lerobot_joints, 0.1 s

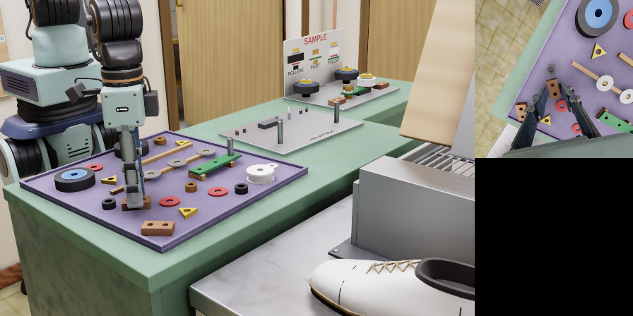R joints 19 49 0 79 0 52 -69, 591 -192 41, 0 0 -100, -76 64 0, 36. Torso joints 427. Base. Camera 1318 -659 417, -67 65 -36, 71 71 -4
{"j1.pos": 18.8, "j2.pos": 49.3, "j3.pos": -0.1, "j4.pos": 78.9, "j5.pos": 0.1, "j6.pos": 51.7, "j7.pos": -68.8, "grip.pos": 26, "t1.pos": 426.8, "forward.pos": 0.0, "left.pos": 0.0, "turn_left.pos": 0.0}

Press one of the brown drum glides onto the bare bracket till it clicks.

{"j1.pos": 18.9, "j2.pos": 49.8, "j3.pos": 0.0, "j4.pos": 79.2, "j5.pos": 0.0, "j6.pos": 50.8, "j7.pos": -68.8, "grip.pos": 26, "t1.pos": 426.9, "forward.pos": 0.0, "left.pos": 0.0, "turn_left.pos": 0.0}
